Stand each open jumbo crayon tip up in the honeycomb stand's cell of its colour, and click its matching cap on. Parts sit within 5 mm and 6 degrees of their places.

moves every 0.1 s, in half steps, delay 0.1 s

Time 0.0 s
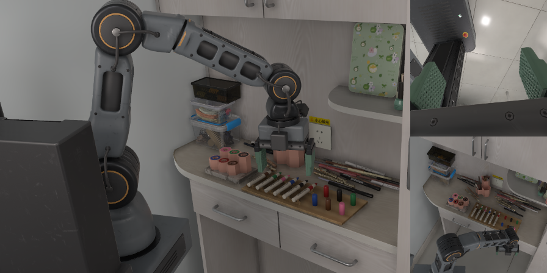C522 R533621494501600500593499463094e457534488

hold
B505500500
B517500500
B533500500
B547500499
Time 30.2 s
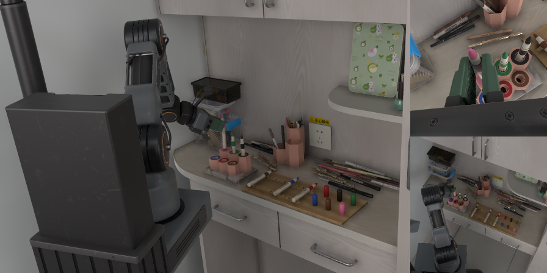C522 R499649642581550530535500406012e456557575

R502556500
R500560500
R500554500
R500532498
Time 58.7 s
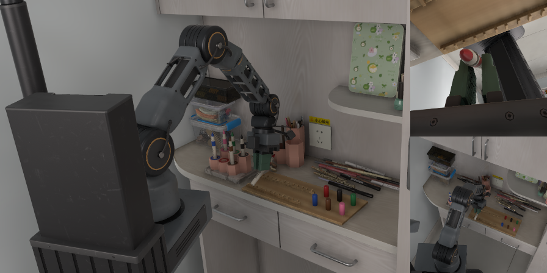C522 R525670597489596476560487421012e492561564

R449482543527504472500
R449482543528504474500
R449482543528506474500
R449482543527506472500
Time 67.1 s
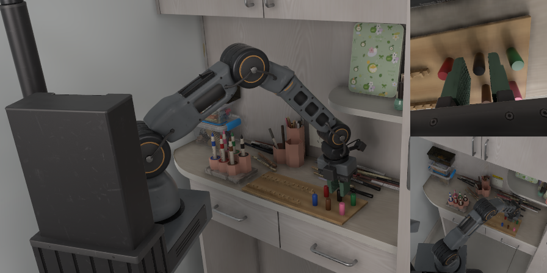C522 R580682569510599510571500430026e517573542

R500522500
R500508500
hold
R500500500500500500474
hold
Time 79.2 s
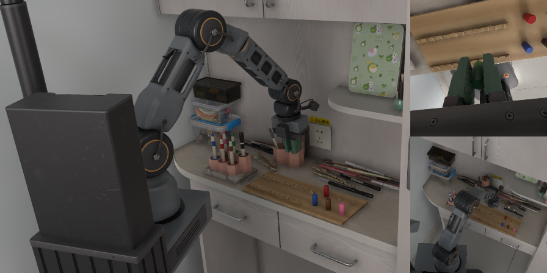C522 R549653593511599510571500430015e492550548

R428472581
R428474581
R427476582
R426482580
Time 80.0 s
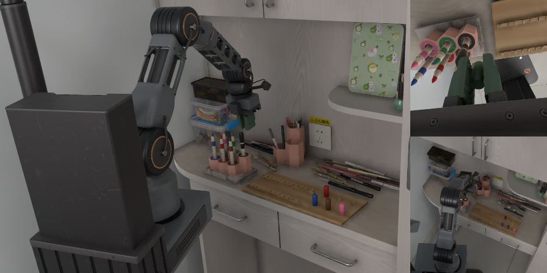C522 R518645626510599510571500430015e477549560

R454516544
R476508523
R493504507
R500500500
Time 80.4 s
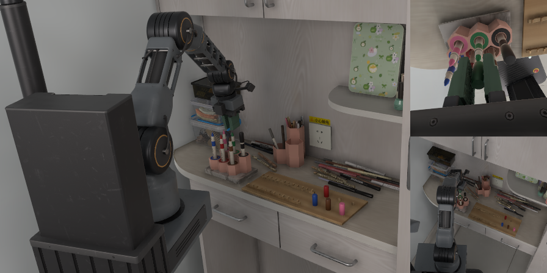C522 R508648636510599510571500430015e474553566

R500500498
R500502500
R500516498
R500530498
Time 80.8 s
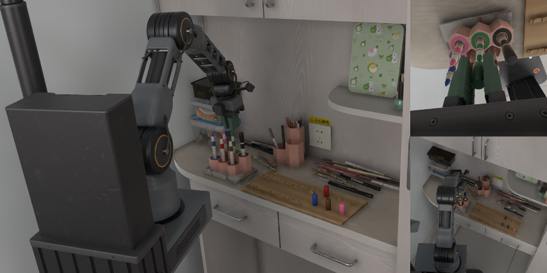C522 R507649636510599511571500430015e474553566

R500536500
R500536500
R500536500
R500532500
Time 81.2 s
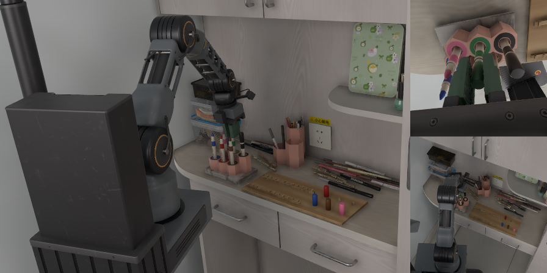C522 R507656636510599511571500430015e475555569

R500520500
R498514498
R498504498
R500494498
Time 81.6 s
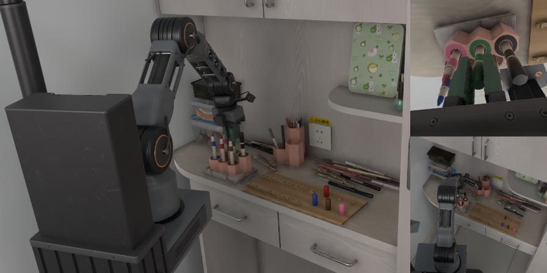C522 R507658636510599511571500430015e475556570

R500490498
hold
hold
hold
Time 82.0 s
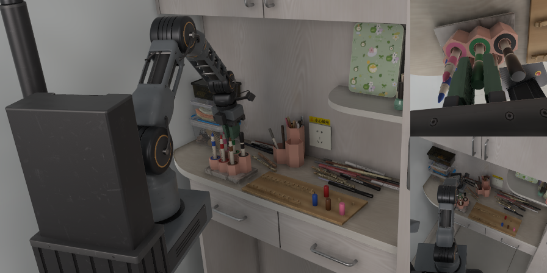C522 R507657636510599511571500430015e475556569

R500504500
R500508500500500500510
hold
hold
hold
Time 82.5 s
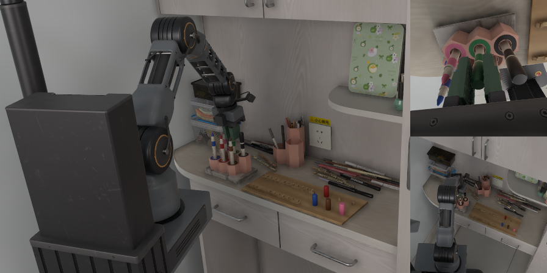C522 R507658636510599511571500430017e475556570

hold
hold
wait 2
R500476500
R500452498
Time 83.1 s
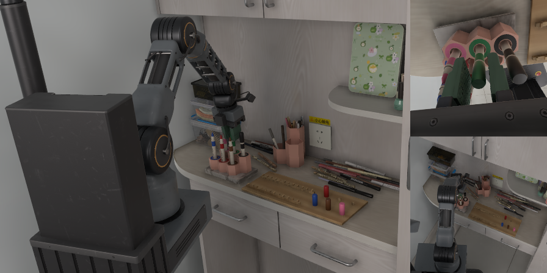C522 R507658636510599511571500430025e475556570

R507438486
R519442472
R535464448498500502500
R547492429
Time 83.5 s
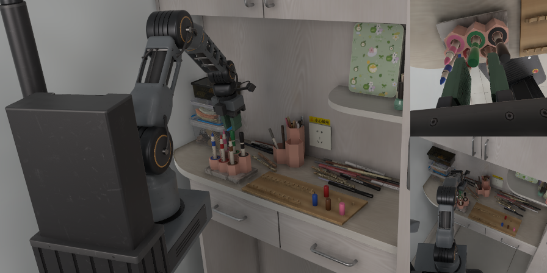C522 R509647633510599511571500430025e474551564

R555514418496500503500
R558522413
R558522413496500503500
R558522413496500503500
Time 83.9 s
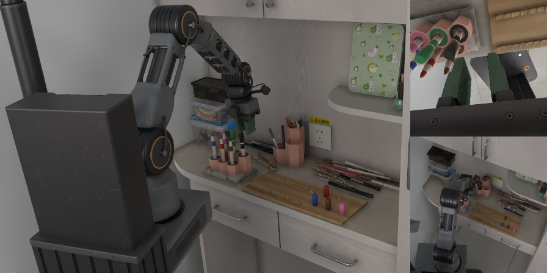C522 R520647617509599509571500430025e478547556

R558522413496500503500
R558522411496500503500
R558522411496500503500
R558522413496500503500
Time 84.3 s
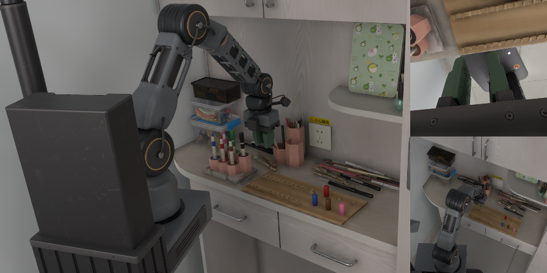C522 R532652599506600507572501430025e484547550

R558522413495500503500
R558524413
R558524413496500501500
R558522413496502503500
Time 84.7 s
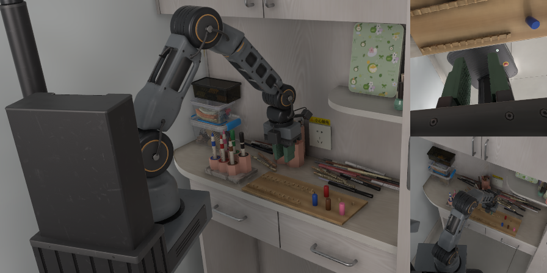C522 R545657580504600505572500430025e492548545

R558522413495500503500
R559524415496500503500
R561528419496500503500
R564534424
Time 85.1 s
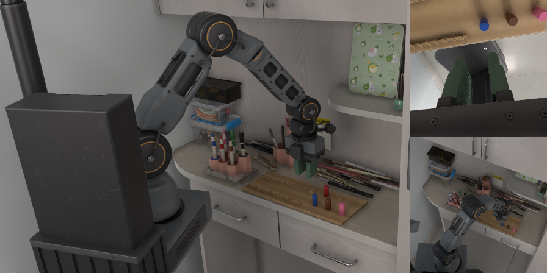C522 R557662562502600502572500430025e501552538

R570546441
R571554459498500500500
R558552484
R540542504
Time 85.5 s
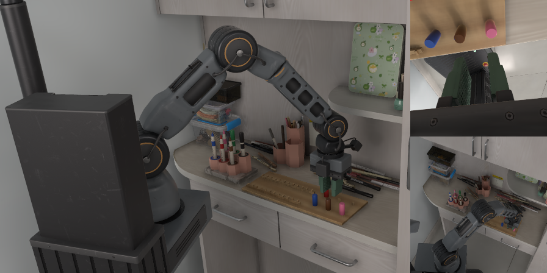C522 R571671549501600501571500430025e512562534

R519522513
R505508507
R500500502
hold
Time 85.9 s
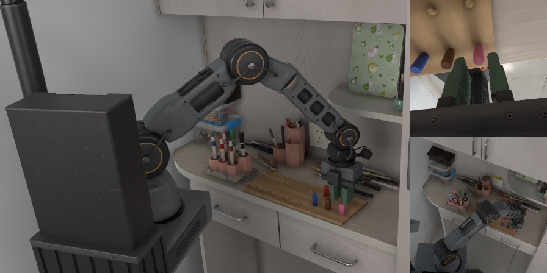C522 R577676550501600501572500430025e517569534

R500504500
R500520500
R500540500
R500546500
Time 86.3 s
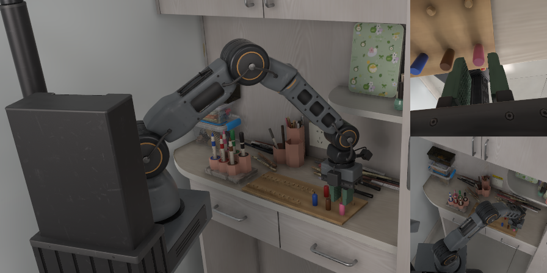C522 R577678550501600501571500430025e517570535

R500540500
R500522500
hold
hold
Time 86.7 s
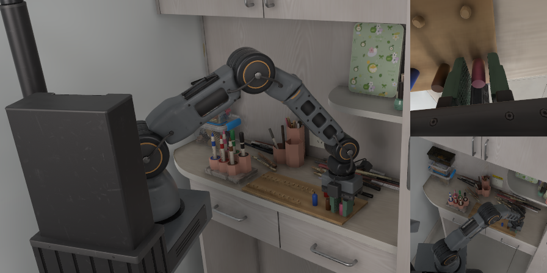C522 R577686550501600501571500430025e520575535

R500500500498500500475
hold
hold
hold
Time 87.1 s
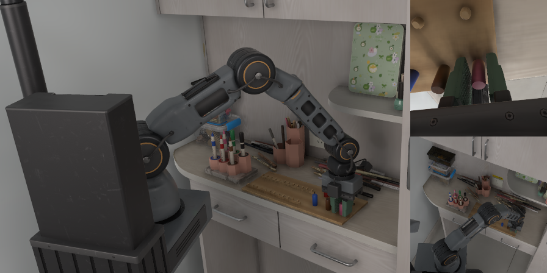C522 R577686550501600500571499430015e520575536

hold
hold
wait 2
R500474500
R498446502
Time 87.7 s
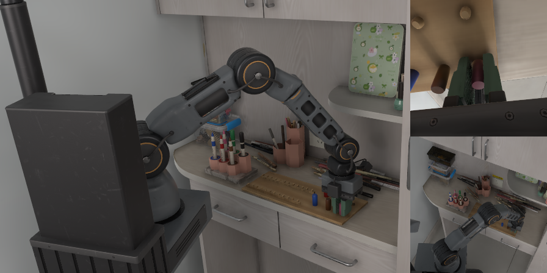C522 R577686550500600500571499430015e520575536

R493418507
R487406517
R472406536
R456420554
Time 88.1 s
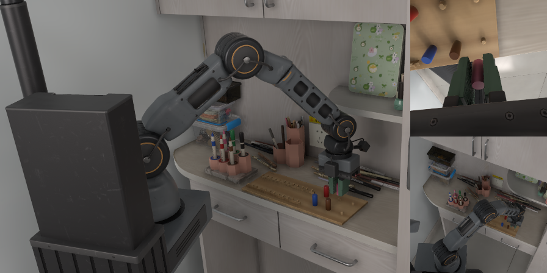C522 R575668553501600500571499430015e514565535

R443442570
R436460578
R431474583
R431480585
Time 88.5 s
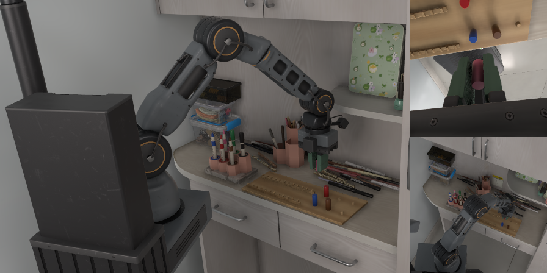C522 R562657567501600500571499430015e503555540

R432482587
R431482585
R429482585
R429482585
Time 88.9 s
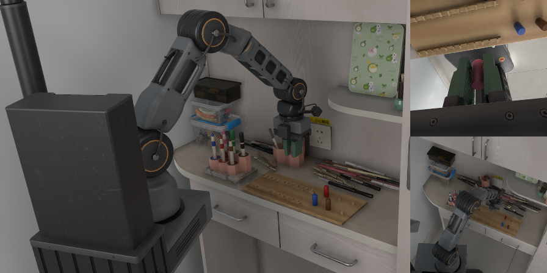C522 R548653585501600500571499430015e495551546

R431482585
R431482585
R431480585
R431482585
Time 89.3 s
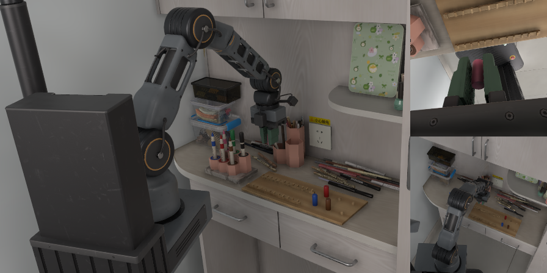C522 R533649603501600500571499430015e487549553

R431482585
R429482585
R429486585
R431494585
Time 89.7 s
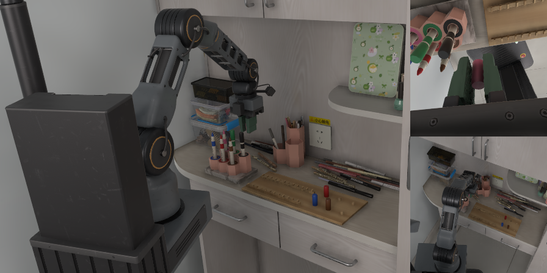C522 R518645621500600500571500430015e480550560

R431506585
R435514582
R446518568
R461516549
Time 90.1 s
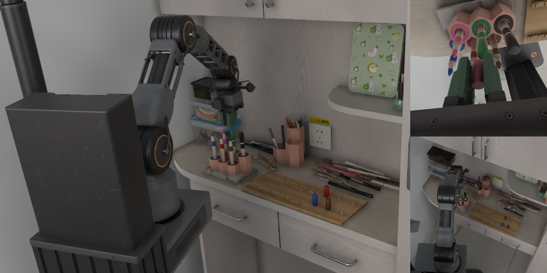C522 R504647638500600500571500430015e475555569

R478510525
hold
hold
hold
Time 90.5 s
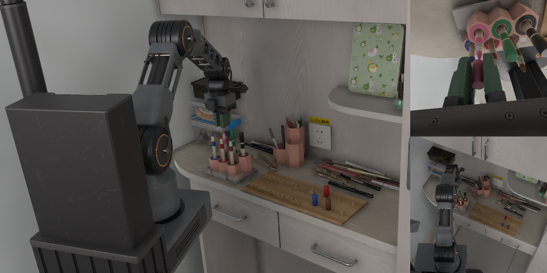C522 R500649643500600500571500430015e473559573

hold
R500516500
R500530498
R500538498
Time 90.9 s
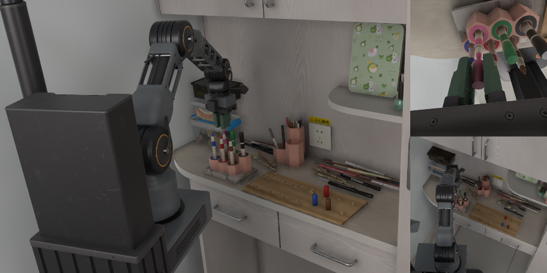C522 R500651643500600500571500430015e474559573

R500536500
R500536500
R500532500
R500520500
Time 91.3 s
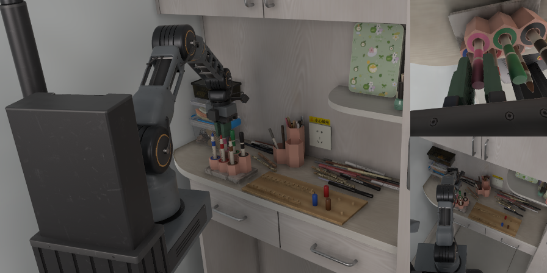C522 R500658643500600501571500430015e475562576

R500514500
R500502500
R500490498
R500486498
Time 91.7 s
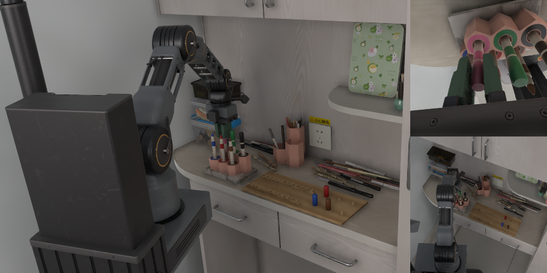C522 R500658643500600500571500430015e475563576

hold
hold
hold
R500506500
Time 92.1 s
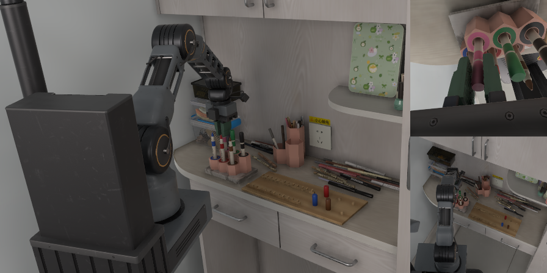C522 R500657643500600500571500430015e474562576

R500512500500502500510
R500510500
hold
hold
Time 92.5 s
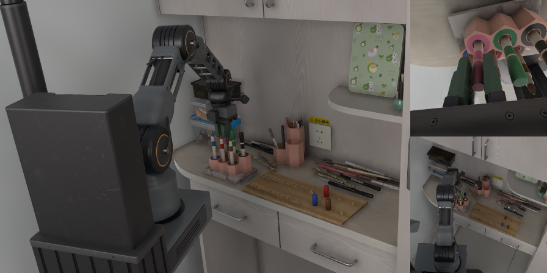C522 R500658643500600501571500429015e475562576

hold
hold
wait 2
R500476500
R502450498
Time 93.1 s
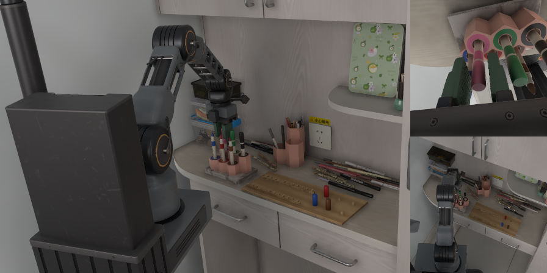C522 R500658643500600500571500429025e475562576

R506428491
R516426476
R532450455
R546480434
